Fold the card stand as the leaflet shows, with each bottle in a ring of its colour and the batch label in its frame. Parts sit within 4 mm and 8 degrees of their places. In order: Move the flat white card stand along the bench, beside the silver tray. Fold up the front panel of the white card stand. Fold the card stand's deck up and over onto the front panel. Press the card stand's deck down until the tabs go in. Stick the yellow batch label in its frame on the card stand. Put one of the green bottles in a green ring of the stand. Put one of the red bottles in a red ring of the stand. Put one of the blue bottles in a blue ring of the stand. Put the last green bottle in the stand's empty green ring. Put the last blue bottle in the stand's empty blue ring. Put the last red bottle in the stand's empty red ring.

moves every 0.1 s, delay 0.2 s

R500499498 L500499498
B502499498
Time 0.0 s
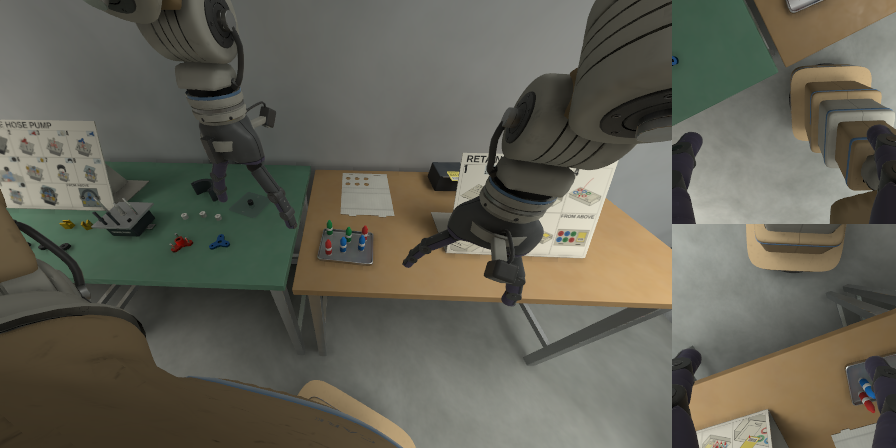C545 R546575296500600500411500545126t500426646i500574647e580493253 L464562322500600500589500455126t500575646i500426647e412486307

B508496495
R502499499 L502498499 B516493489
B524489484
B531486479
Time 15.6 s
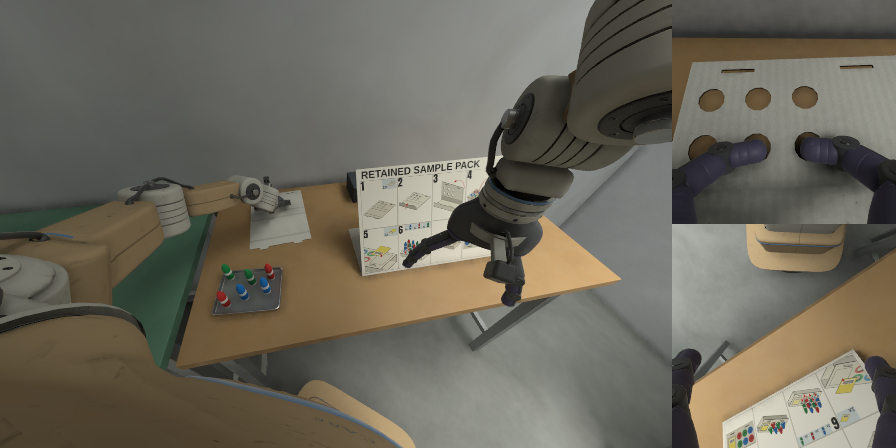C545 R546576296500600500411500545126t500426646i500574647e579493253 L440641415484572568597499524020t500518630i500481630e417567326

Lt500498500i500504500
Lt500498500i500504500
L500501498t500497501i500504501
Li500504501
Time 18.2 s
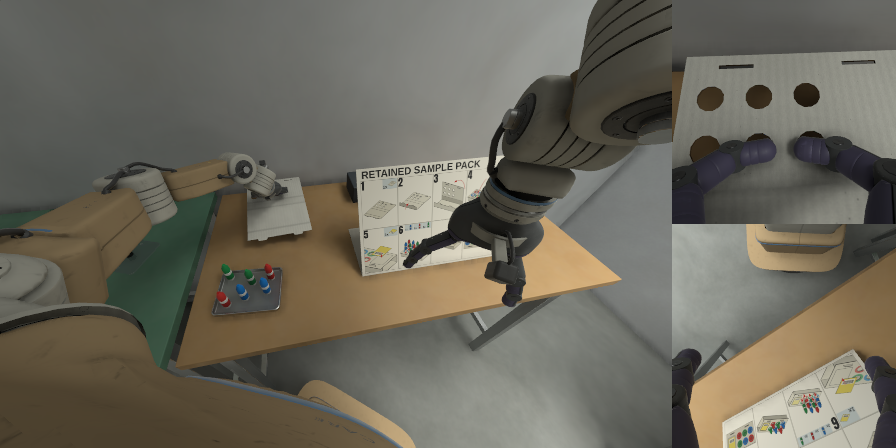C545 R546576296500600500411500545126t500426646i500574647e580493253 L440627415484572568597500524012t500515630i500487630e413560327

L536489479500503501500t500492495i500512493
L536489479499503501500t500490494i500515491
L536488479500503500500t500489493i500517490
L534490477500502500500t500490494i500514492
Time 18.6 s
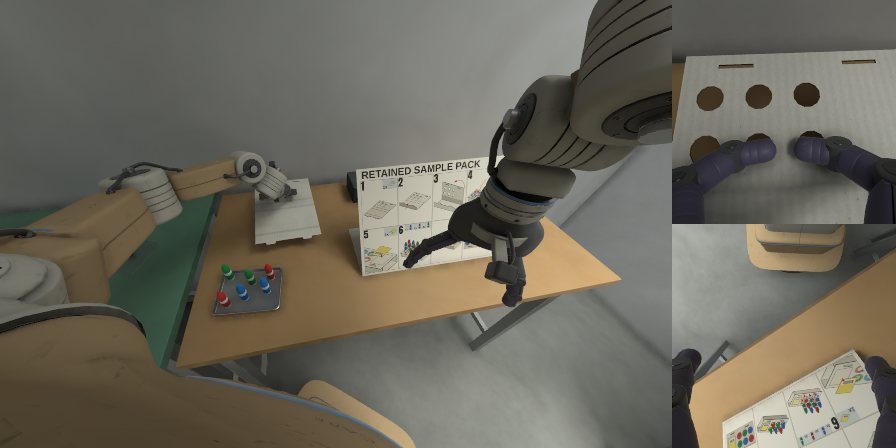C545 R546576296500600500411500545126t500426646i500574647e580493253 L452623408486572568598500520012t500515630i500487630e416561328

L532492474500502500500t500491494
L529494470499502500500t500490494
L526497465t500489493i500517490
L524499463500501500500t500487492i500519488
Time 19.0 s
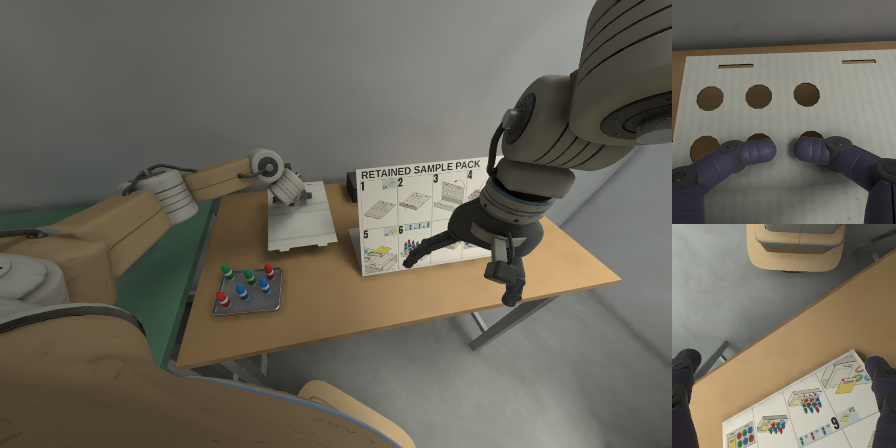C545 R546576296500600500411500545126t500426646i500574647e580493253 L464621399488572569599500517012t500515630i500487630e420562329

L520498471500501500500t500486491i500521486e519486509
L508500480t500484489i500523484e514464514
L498500486499498501500e510466512
L499501486t500483489i500524484e511477507
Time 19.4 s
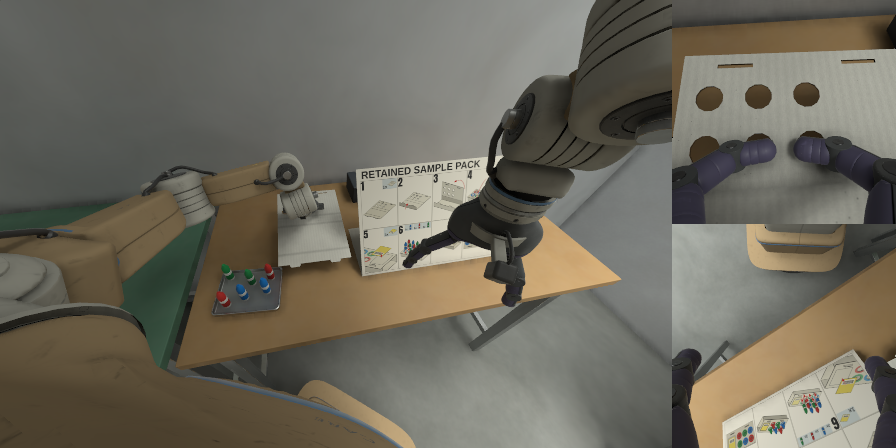C545 R546576296500600500411500545126t500426646i500574647e579493253 L474620386491571569599499514011t500515630i500487630e429559331

L503500486e514481505
L504500485e513481505
L505501481t500487491i500520488e519479504
L509503470t500490494i500515492e532472504
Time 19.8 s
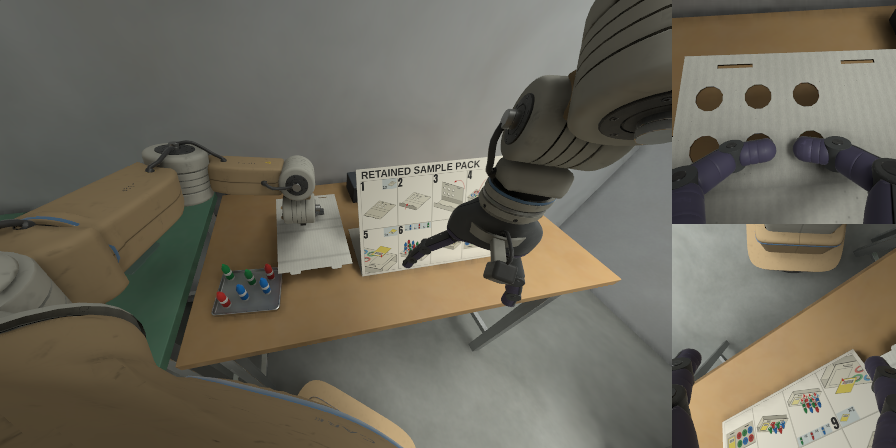C545 R546576296500600500411500545126t500426646i500574647e579493253 L474622381489572569599500516011t500515631i500487631e433550334

L511504460t500491494i500514492e547467500
L511505455t500489493i500517490e557470493
L510505456t500487491i500519488e557477489
L509507459t500486490i500521486e552488485
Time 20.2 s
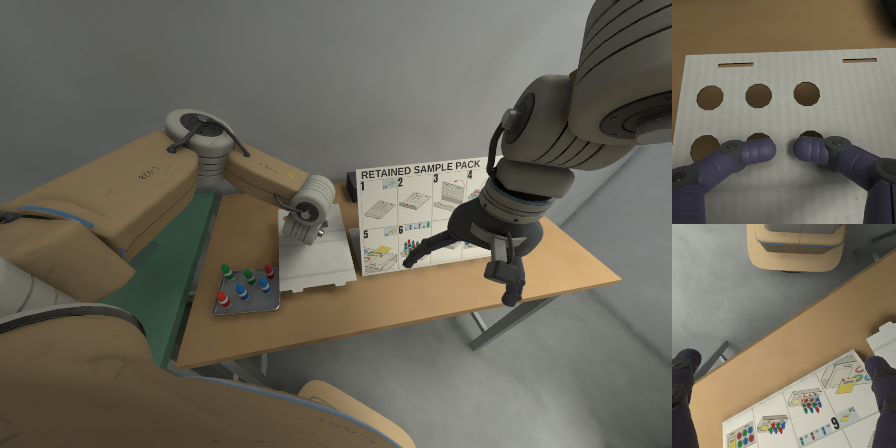C545 R546576296500600500411500545126t500426646i500574647e579493253 L478624366490572569599499515011t500515631i500487631e451538333

L509509464t500484489i500523484e547495483
L508513473i500524483e537502485
L506517482t500487492i500519488e527508486
L503519491t500491494i500514492e516512491
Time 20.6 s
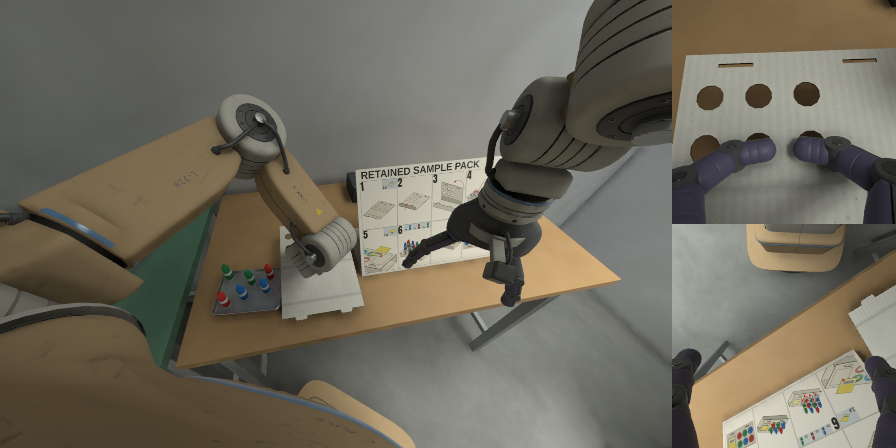C545 R546576296500600500411500545126t500426646i500574647e579493253 L481628353489572569599500516011t500515631i500487631e470535327

L501520496t500492495i500513493e508515495
L500516498
L500513499
L500511498
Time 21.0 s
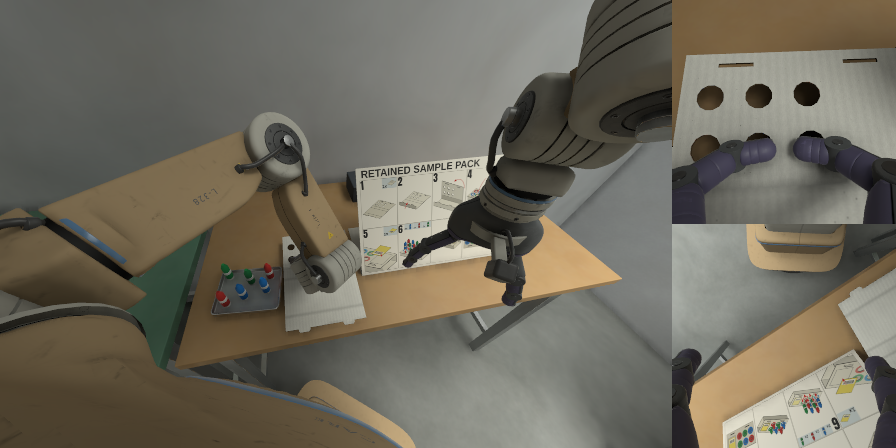C545 R546575296500600500411500545126t500426646i500574647e579493253 L481636351489572569599500516011t500515631i500487631e475540324

L501509498
L500505498
hold
hold
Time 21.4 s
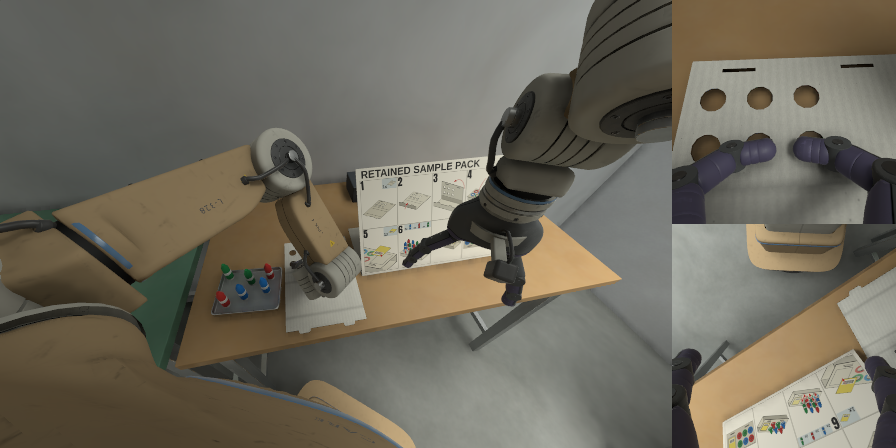C545 R546575296500600500411500545126t500426646i500574647e579493253 L482640350489572568599500516011t500515631i500487631e475544324

L500498499
hold
hold
hold
L499498500
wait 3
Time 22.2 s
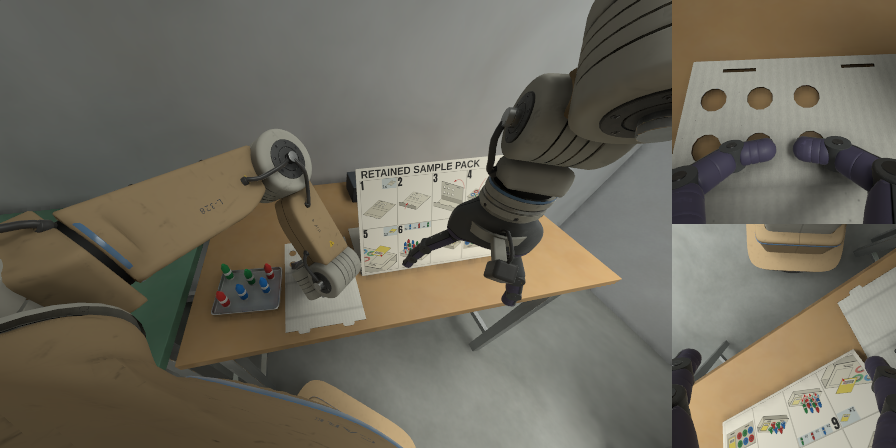C545 R546575296500600500411500545126t500426646i500574647e579493253 L481640351489572568599500516011t500515631i500487631e475544324

Lt500494497i500508496
Lt500499499i500502499
Lt500502500i500499500
Lt500504500i500496500
Lt500507500i500492500
Lt500506500i500492500
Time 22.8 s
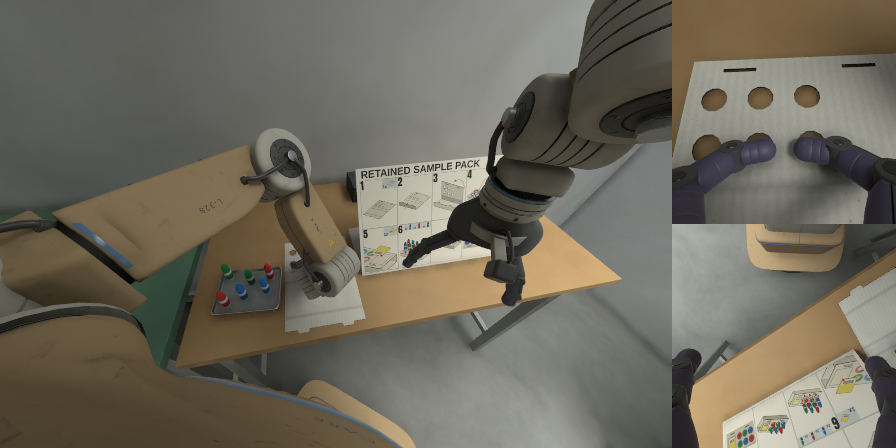C545 R546575296500600500411500545126t500426646i500574647e579493253 L481640351489572568599500516014t500516630i500486631e475544324

hold
hold
hold
Li500500499
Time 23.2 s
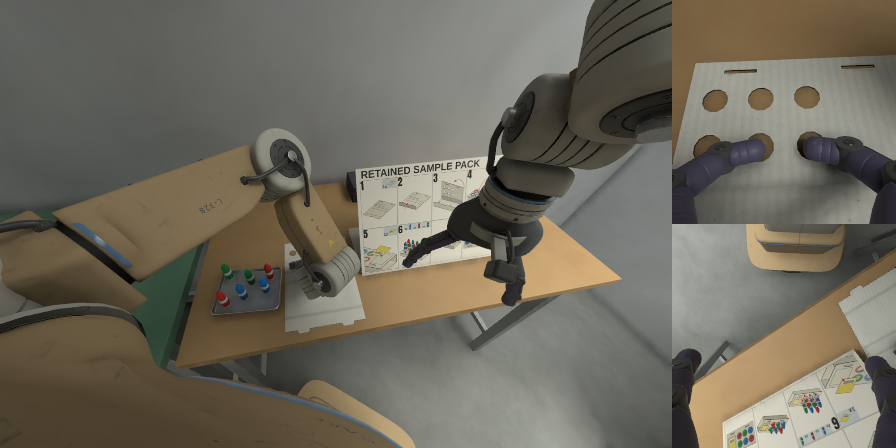C545 R546575296500600500411500545126t500426646i500574647e579493253 L481640351489572568599500516027t500522630i500479630e475544324

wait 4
L500496498
L500488498
L500479498
Re499501502 L501470495e504473498
L501464492e512463491
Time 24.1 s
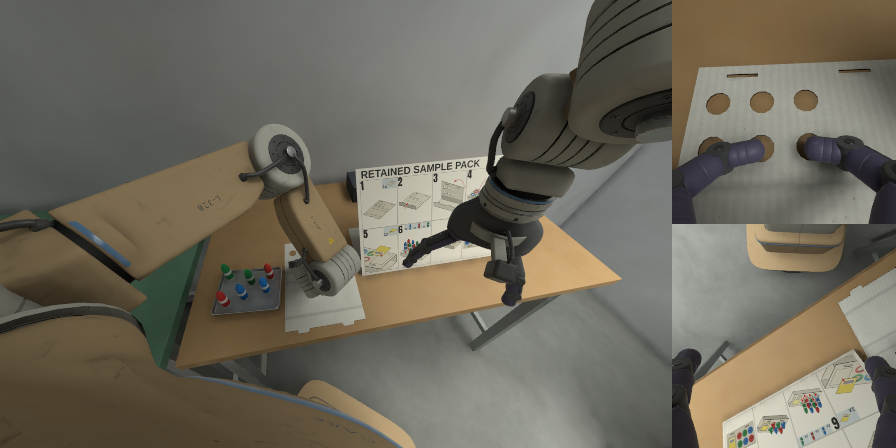C545 R546575296500600500411500545126t500426646i500574647e579493253 L481636350489572568599500516027t500522630i500479630e474540324

L502458489e515455485
L501456488e508455486
L502456488e504456485
L501462490e503460483
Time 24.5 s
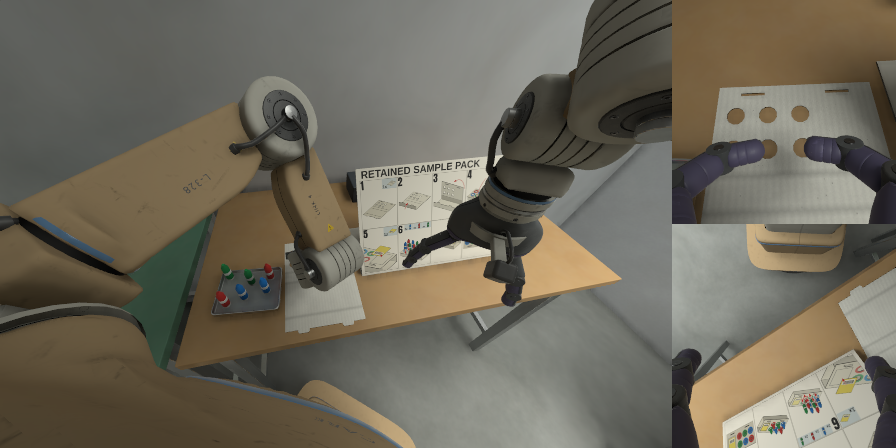C545 R546576296500600500411500545126t500426646i500574647e579493253 L482620347490572569599499515027t500522630i500479630e479523320

L501477494e502475488
hold
hold
hold
